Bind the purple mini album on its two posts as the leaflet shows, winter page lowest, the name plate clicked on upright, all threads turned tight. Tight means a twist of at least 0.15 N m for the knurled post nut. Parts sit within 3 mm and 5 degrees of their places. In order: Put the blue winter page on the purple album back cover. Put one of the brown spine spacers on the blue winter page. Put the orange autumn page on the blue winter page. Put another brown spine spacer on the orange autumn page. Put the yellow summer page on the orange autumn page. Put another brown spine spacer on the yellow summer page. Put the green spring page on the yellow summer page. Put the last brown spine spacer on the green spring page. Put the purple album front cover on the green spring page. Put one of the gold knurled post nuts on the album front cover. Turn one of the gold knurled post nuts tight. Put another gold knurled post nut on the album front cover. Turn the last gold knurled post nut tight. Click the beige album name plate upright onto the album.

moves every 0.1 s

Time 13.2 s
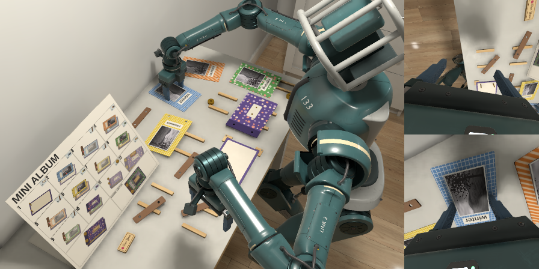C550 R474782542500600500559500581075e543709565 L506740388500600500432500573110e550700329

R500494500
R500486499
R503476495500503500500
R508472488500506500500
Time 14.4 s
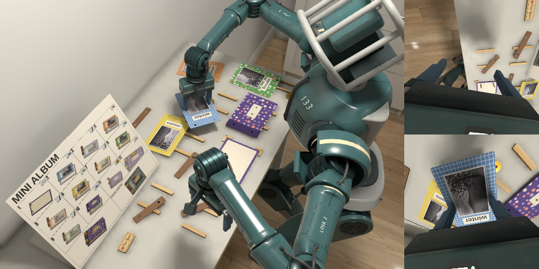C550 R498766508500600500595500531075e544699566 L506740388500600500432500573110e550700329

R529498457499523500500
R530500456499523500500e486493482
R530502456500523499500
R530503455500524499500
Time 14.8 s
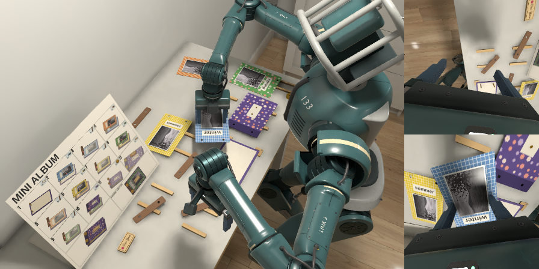C550 R511766489500600501600500497075e539696559 L506739388500600500432500573110e550700329

R530505456499524500500
R530506456499523500500
R530507457499522499500
R527507460500521499500
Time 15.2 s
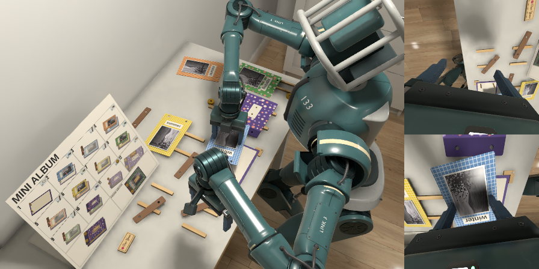C550 R523769471500600500594500465075e531697545 L506740389500600500432500573110e550700329

R521505469500517500500
R514503480500511500500
R507502491499506500500
hold
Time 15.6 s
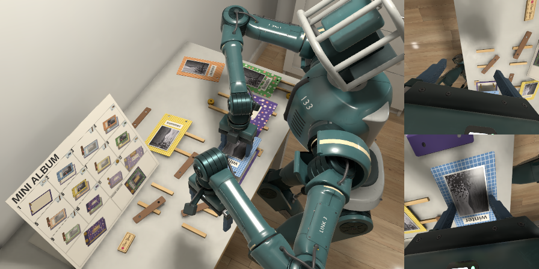C550 R528770464500600500588500452075e527697536 L506740388500600500432500573110e550700329

R500500500
hold
hold
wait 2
R498502496
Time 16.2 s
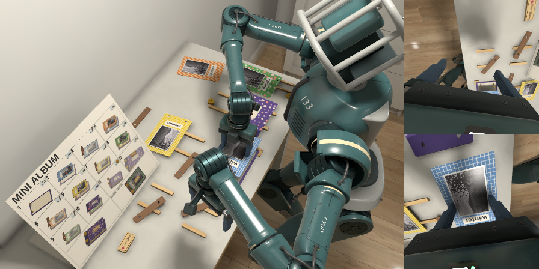C550 R528770464500600500588500452075e527698536 L506740389500600500432500573110e550700329

R495504493
R493506490501499500500
R493508490
R495509493
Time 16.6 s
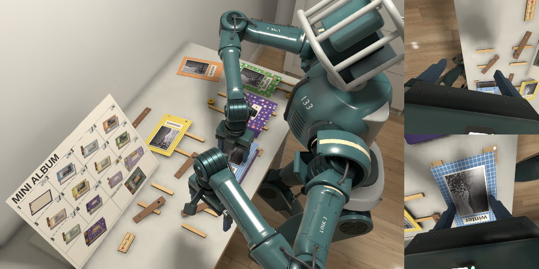C550 R526773460500600501588500453075e526699532 L506740388500600500432500573110e550700329

R498509498e499501497
R500512500
R500516500
R500516500
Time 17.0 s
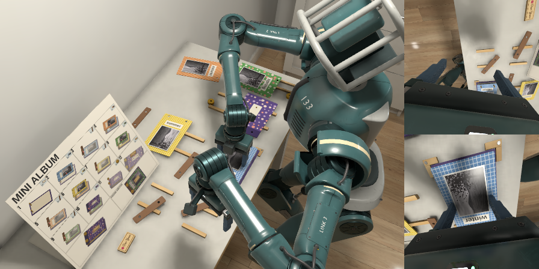C550 R525779459500600501588501452075e525701531 L506740388500600500432500573110e550700329

R500512500
hold
R500502500
hold
hold
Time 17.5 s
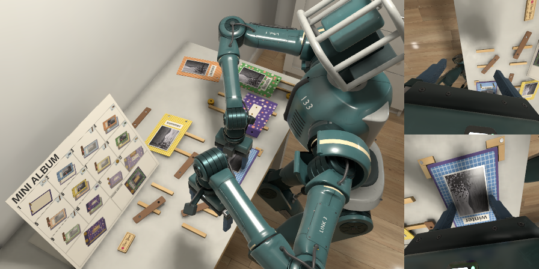C550 R526781459500600501588500452075e525703530 L506740389500600500432500573110e550700329

R500500500500500500510
R500500500500500500509
hold
hold
R500499500
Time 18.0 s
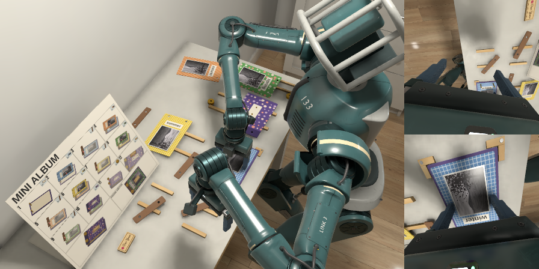C550 R526781459500600501588500452084e525703530 L506740389500600500432500573110e550700329

R500498500
R500492500
R499483501
R494476504499501500460
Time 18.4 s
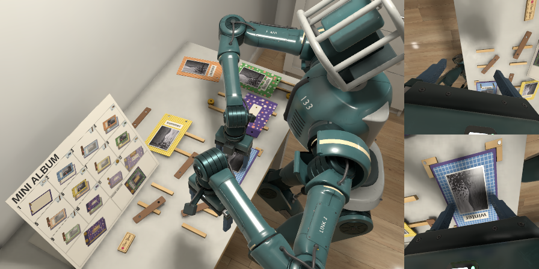C550 R526779459500600501588500452084e525701531 L506740389500600500432500573110e550700329

R485475510498502501460
R475478517497502502463
R466484523496503502500
R460488527495504503500
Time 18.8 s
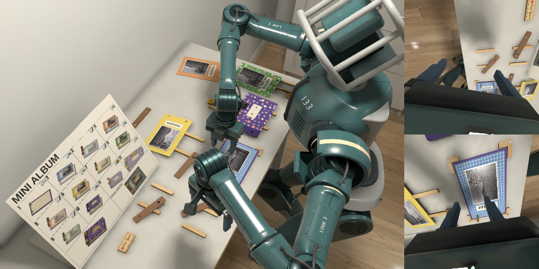C550 R516768466498600496586500450051e528697540 L506740388500600500432500573110e550700329

R457491529495504503500
R458493529495504504500
R458494529495504504500
R458496528495504504500
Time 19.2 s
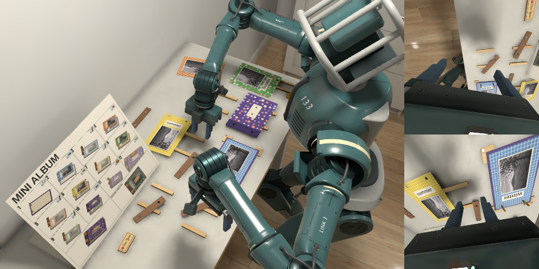C550 R498765478492599489583500445041e533699551 L506740389500600500432500573110e550700329

R458497528495504504500
R458499529496504504500e506503510
R458500529496504504500
R458502529495504504500
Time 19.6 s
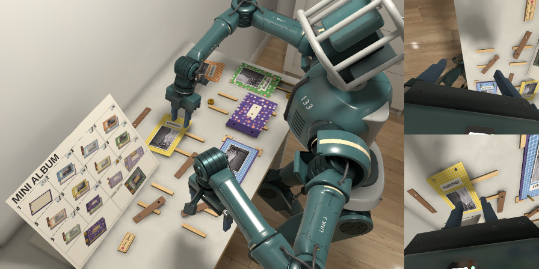C550 R480764490487598483580500440041e536701556 L506739389500600500432500573110e550700329

R457505529495505504500
R457506529495505505500
R458507528496504505500
R459507529496504505500
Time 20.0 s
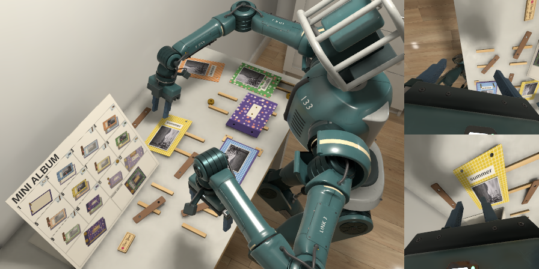C550 R462766502480595476576500435041e536706556 L506740389500600500432500573110e550700329

R460508527496504504500
R466508523497503504500
R476506515498502503500
R487503508
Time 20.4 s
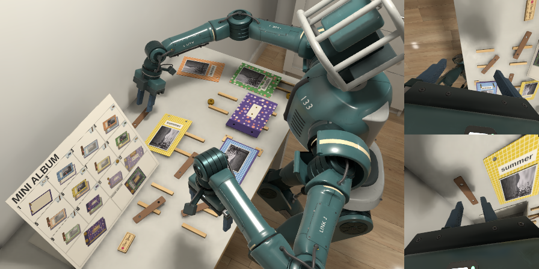C550 R449769511475593473573500432041e533711551 L506740389500600500432500573110e550700329

R494500503499501501500
hold
R500500500
hold
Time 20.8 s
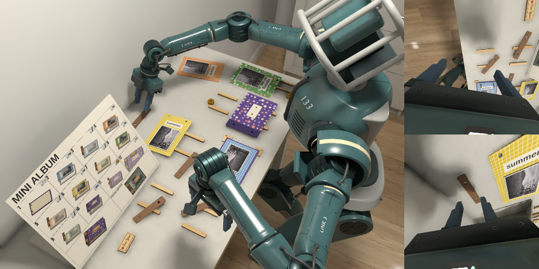C550 R446769512473592472572500431041e532712550 L506740389500600500432500573110e550700329

hold
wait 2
R497505496
R494510492
R491517487
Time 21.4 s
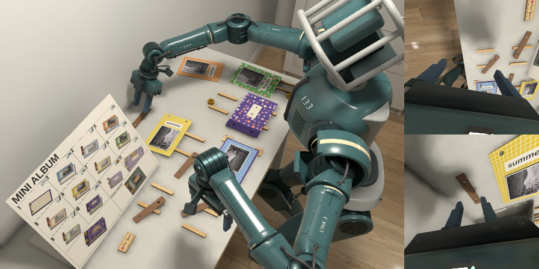C550 R445771511473592472573500431041e531713548 L506740389500600500432500573110e550700329

R489519486
R491520488
R494517493
R498512497
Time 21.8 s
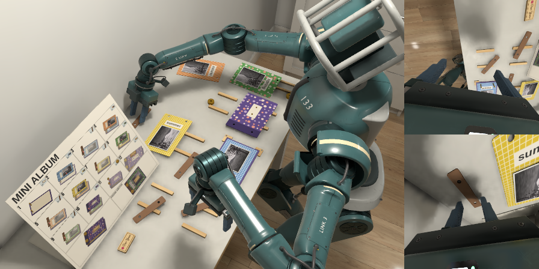C550 R442778506473592472572500431041e528718539 L506740388500600500432500573110e550700329

R500508499
R500504500
hold
hold
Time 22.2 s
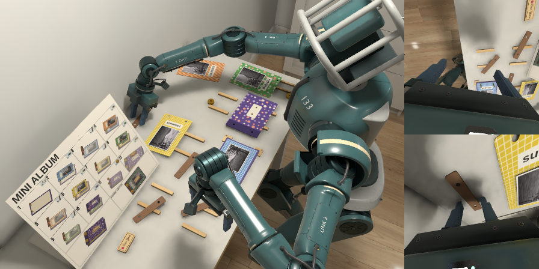C550 R441781506473592472572500431041e528719539 L506739389500600500432500573110e550700329

R500501500501500500460
hold
hold
hold
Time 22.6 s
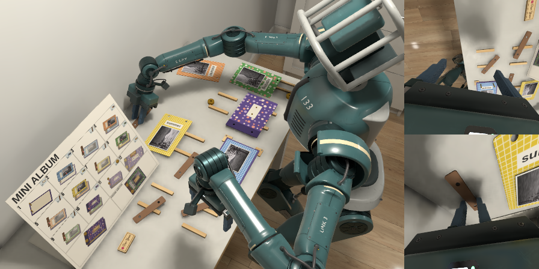C550 R441780506473592472572501431020e528718539 L506739388500600500432500573110e550700329

hold
hold
hold
hold
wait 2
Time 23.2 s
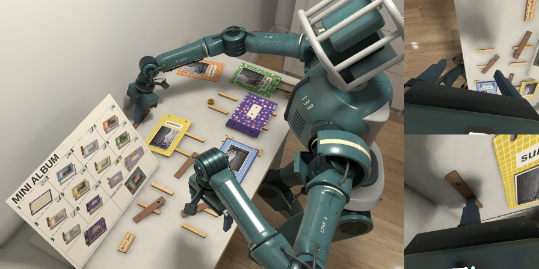C550 R442780506473592472572500431000e528718539 L507740388500600500432500573110e550700329

R499504501500500500540
R499504501500500500540
R500504500500500500537
R502504498
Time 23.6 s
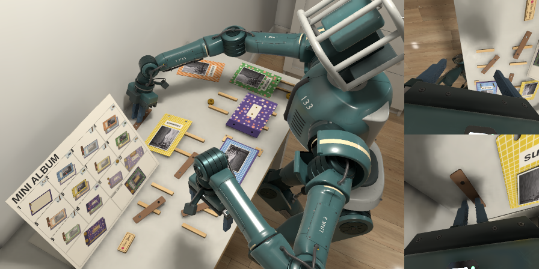C550 R441780506472592472572501431017e528718539 L506740389500600500432500573110e550700329

hold
hold
hold
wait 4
R501503500
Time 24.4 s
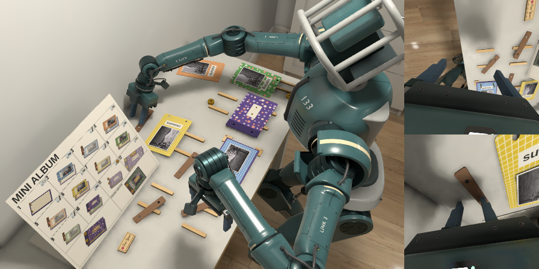C550 R441780506472592472572501431040e528718539 L506739388500600500432500573110e550700329

R503498501
R505491503
R505482506
R506475507
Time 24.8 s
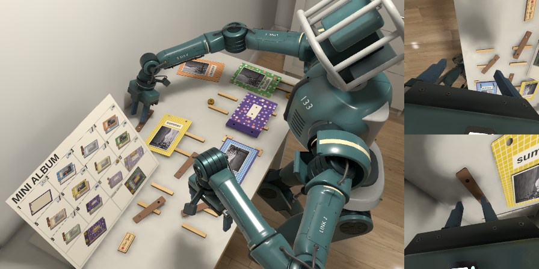C550 R442778507473592472572501431041e529716543 L506740389500600500432500573110e550700329

R506477506
R504484504
R502492502
R501496501
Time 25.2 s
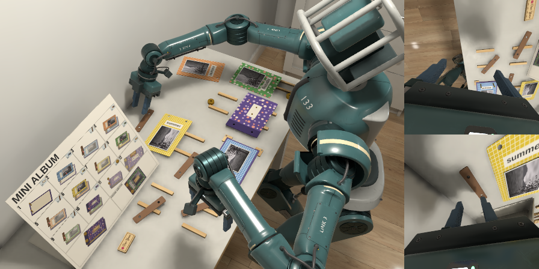C550 R445770509473592472572501431041e531712547 L506739389500600500432500573110e550700329

hold
hold
hold
hold
R500506496500499500500
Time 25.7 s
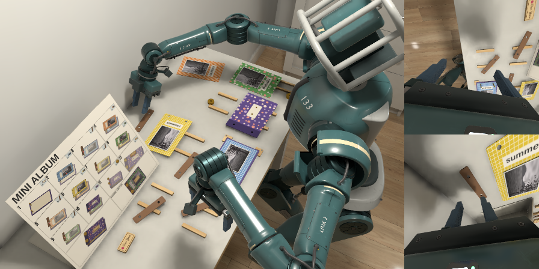C550 R445769509473592472572501431041e531712547 L506740389500600500432500573110e550700329

R501511492500497500500
R502517487499495499500
R502520485499495499500
R502521488500496500500
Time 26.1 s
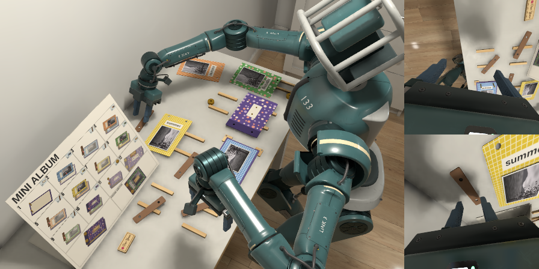C550 R445777504476592470577499436041e530716544 L506740389500600500432500573110e550700329

R500516494
R500512498500499500500
R500508499
hold
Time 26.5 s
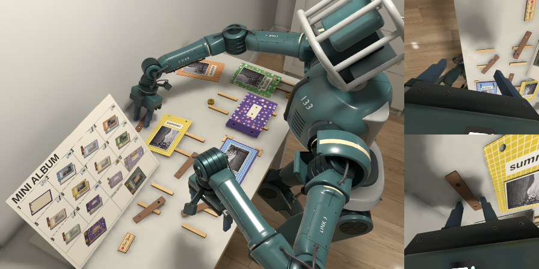C550 R445781503476592470578500437041e529719542 L506739389500600500432500573110e550700329

hold
R500501500500500500460
hold
hold
hold
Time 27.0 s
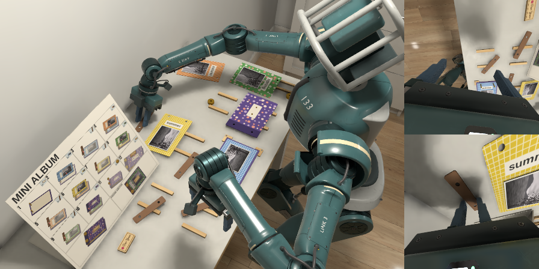C550 R446781503476592469578500437023e529719542 L506739388500600500432500573110e550700329

R500503501
hold
hold
hold
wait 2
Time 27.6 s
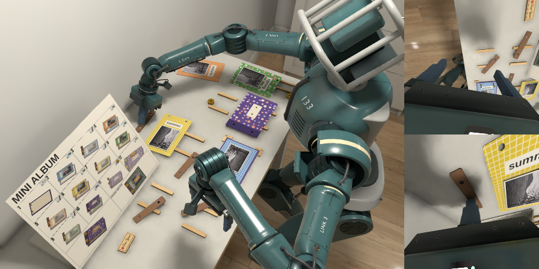C550 R445780503475592469578500437000e529718542 L507739388500600500432500573110e550700329

R500504500500500500540
R500504500500500500540
R500504500500500500540
R501504499500500499533
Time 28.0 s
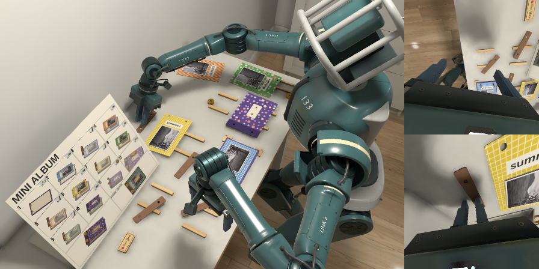C550 R445780503475592469578500437017e530718542 L506740389500600500432500573110e550700329

hold
hold
hold
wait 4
R501503500
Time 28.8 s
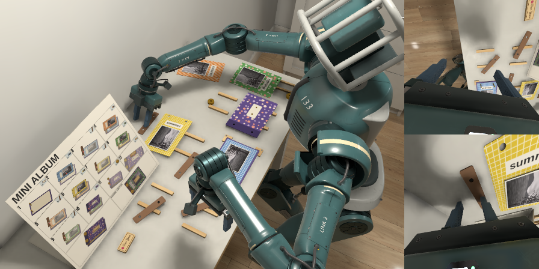C550 R445780503475592469578500437041e529718542 L506739389500600500432500573110e550700329

R503498501
R504491503
R505482506
R506475508
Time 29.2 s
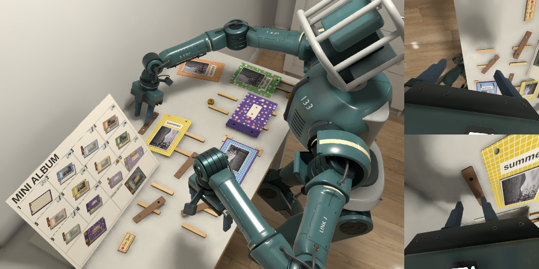C550 R447777504476592469578499437041e530716545 L506740389500600500432500573110e550700329

R505477507
R503484505
R502492502
hold
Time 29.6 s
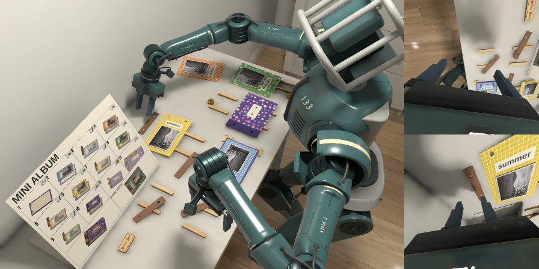C550 R448770507476592469578500437041e532713549 L506740388500600500432500573110e550700329

hold
R500500500
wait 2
R501505496500501500500
R501510491500502500500
R502516486500503501500
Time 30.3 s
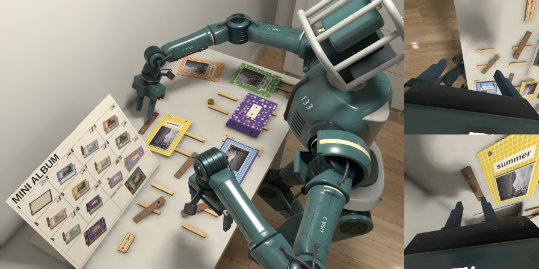C550 R449771506476592470577499436041e532713549 L506739389500600500432500573110e550700329

R502519484500503501500e499504496
R502520488500502500500
R501516493500501500500
R501513497500501500500
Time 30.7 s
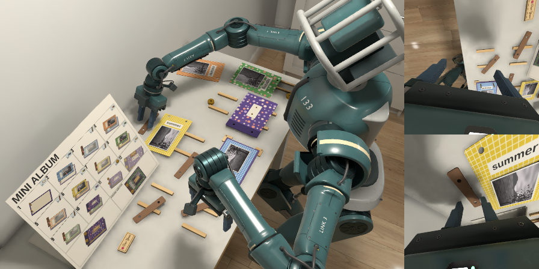C550 R450779500474592471575500433041e531716546 L506740388500600500432500573110e550700329

R500508500
hold
hold
R500501500500500500460
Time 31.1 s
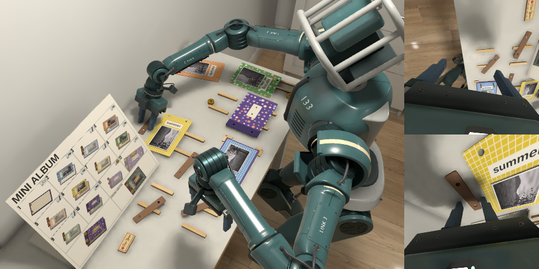C550 R450781500474592471574500433041e531717546 L506739389500600500432500573110e550700329

hold
hold
hold
hold
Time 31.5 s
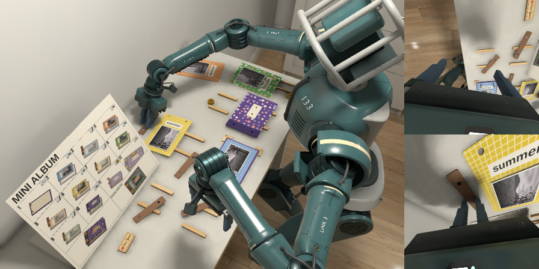C550 R449780500473592471574500433013e531716546 L507739389500600500432500573110e550700329

hold
hold
hold
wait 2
R497503502
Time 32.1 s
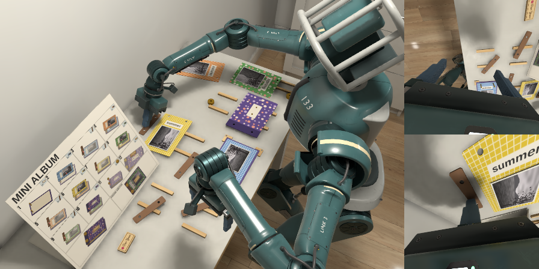C550 R450780500474592471574500433000e531717546 L506739388500600500432500573110e550700329

R495502503
R495499504
R496495504501500500535
R498489503503498498500
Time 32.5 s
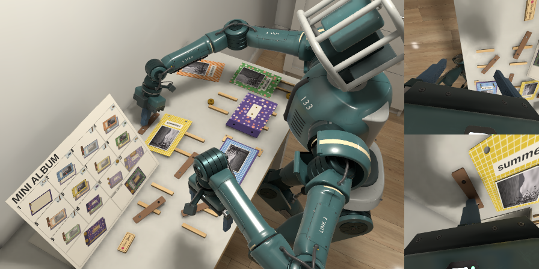C550 R448780501474592471574500433001e531716545 L506740389500600500432500573110e550700329

R502485503506496496500
R505486505510494493500
R507489508512493491500
R508490509513492490500
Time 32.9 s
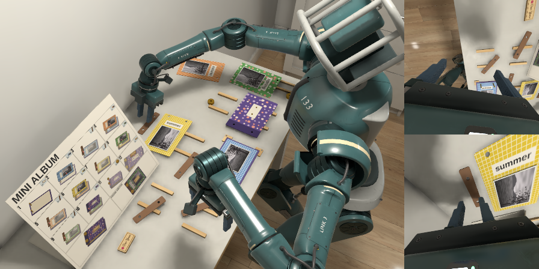C550 R450774503485597482579501439035e528712540 L506739389500600500432500573110e550700329

R509490510514492490500
R508490508513493491500
R506492507510494492500
R503496504506497495500
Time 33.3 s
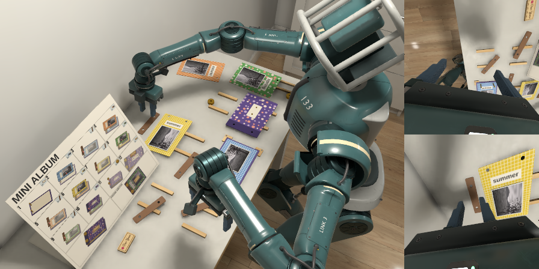C550 R453770507498600498585500448035e525708530 L506740388500600500432500573110e550700329

hold
hold
R500500500
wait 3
R501505499500499500496
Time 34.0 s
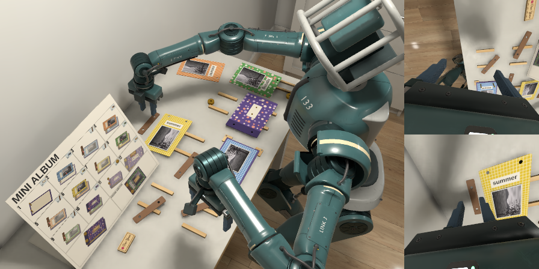C550 R453770507500600500586500449035e525708529 L506740389500600500432500573110e550700329

R501511498
R501518496
R501521496
R501520497
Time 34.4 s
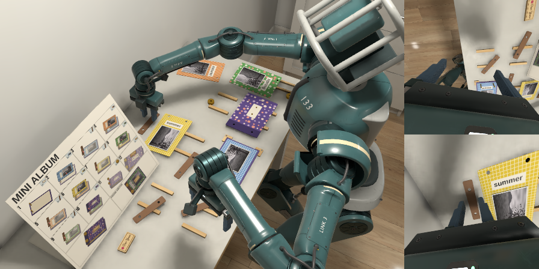C550 R454778506500600500586500449031e525712528 L506740388500600500432500573110e550700329

R501516499
R500511499
R500507500
R500503500
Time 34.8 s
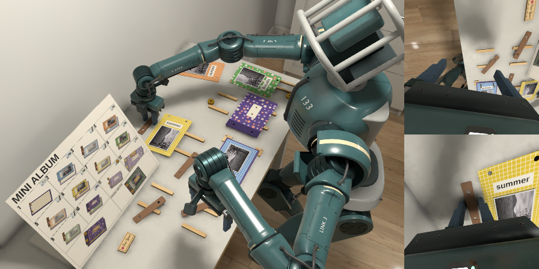C550 R454782506500600500586500449031e525714527 L506740388500600500432500573110e550700329

hold
R500501500499500501469
hold
R499501501500500500500
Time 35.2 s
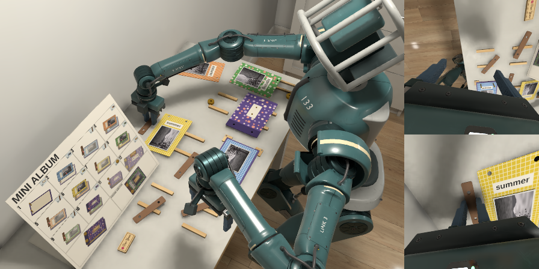C550 R454782506499600499586500449021e525714528 L506739389500600500432500573110e550700329

hold
R500501500
hold
hold
R500494500
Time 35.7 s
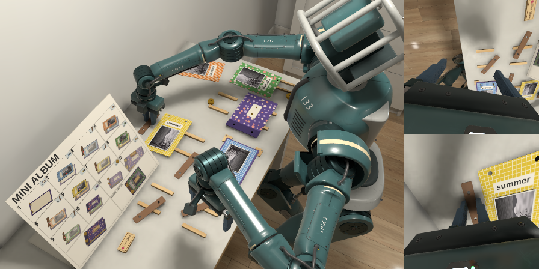C550 R454782506500600499586500449021e525714527 L506740389500600500432500573110e550700329

R501487499
R504477496500497500500
R510473492500493500500
R521476483500485500500
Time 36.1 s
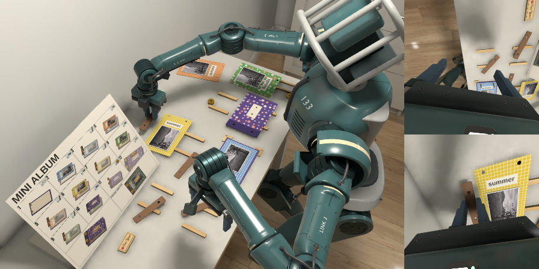C550 R456774504499600500589500454021e525709531 L506740389500600500432500573110e550700329

R532483474500478500500
R538489468500473499500
R540491466499472499500
R541494465499471499500
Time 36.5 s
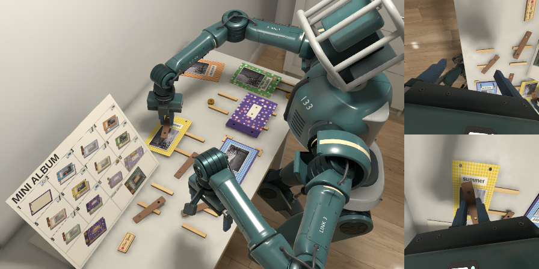C550 R473768490499600500600501493021e528704540 L506740388500600500432500573110e550700329

R542495466500470499500
R542498466500470499500
R542499465500470499500e499494496
R541500465499471499500e497494491
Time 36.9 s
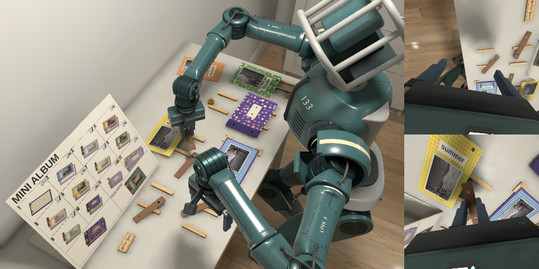C550 R488767478499600500595501531021e528701540 L506739389500600500432500573110e550700329

R542502465500471499500e496499489
R542505466500471500500e495502486
R541506465499471500500e494503482
R540506466499472499500e494503480
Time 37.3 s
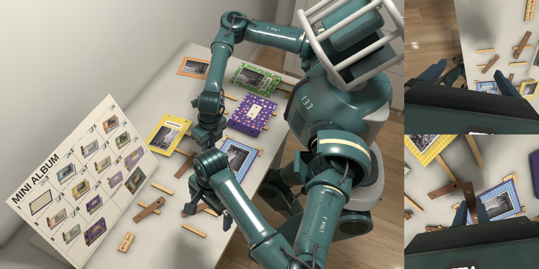C550 R508769461500600499570501572021e526701534 L506739389500600500432500573110e550700329

R537506470500474499500
R529505477500480500500
R518504485500487500500
R509502493
